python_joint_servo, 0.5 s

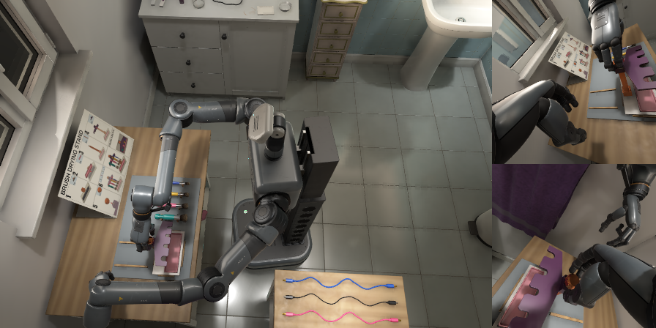R joints 95 26 -78 88 88 -50 16, 545 204 232, 0 -1 -100, 36 93 -1, 34, tips 16 22 124, 26 72 125, 6 72 125, -13 40 66. L joints 60 55 -17 60 90 -97 -52, 661 374 277, -1 0 -100, -44 90 0, 46, tips 17 -15 124, 26 -78 125, 6 -78 125, -13 -40 66. Torso joints 601. Base. Camera 204 591 1597, -4 -44 -90, -99 10 -1
right.servo_j([1.658, 0.446, -1.366, 1.536, 1.533, -0.877, 0.275])
right.gripper.move(0.034)
right.move_thumb(0.016, 0.022, 0.124)
right.move_index(0.026, 0.072, 0.125)
right.move_middle(0.006, 0.072, 0.125)
right.move_ring(-0.013, 0.040, 0.066)
left.servo_j([1.051, 0.964, -0.296, 1.052, 1.566, -1.697, -0.905])
left.gripper.move(0.046)
left.move_thumb(0.017, -0.015, 0.124)
left.move_index(0.026, -0.078, 0.125)
left.move_middle(0.006, -0.078, 0.125)
left.move_ring(-0.013, -0.040, 0.066)
torso.move(0.601)
base.move(0.000, 0.000, 0.000)

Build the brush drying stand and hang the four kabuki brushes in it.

right.servo_j([1.597, 0.185, -1.078, 1.001, 1.950, -1.310, -0.893])
right.gripper.move(0.024)
right.move_thumb(0.016, 0.028, 0.124)
right.move_index(0.025, 0.066, 0.125)
right.move_middle(0.006, 0.067, 0.125)
left.servo_j([1.050, 0.966, -0.295, 1.056, 1.566, -1.697, -0.902])
left.move_index(0.027, -0.077, 0.125)
left.move_middle(0.006, -0.077, 0.125)
